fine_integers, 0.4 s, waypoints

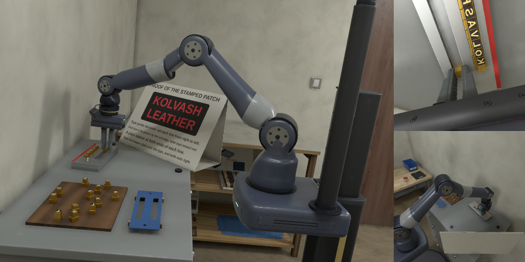R 639 -180 989, 1 0 -100, 100 -9 1, 11. Base. Camera 377 1059 1379, -5 -97 -23, -99 2 11
63859,-17955,98920,23145,21177,101,1100,0,0,0

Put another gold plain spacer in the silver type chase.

63818,-17954,98832,23149,21172,86,2600,1,-10,-2
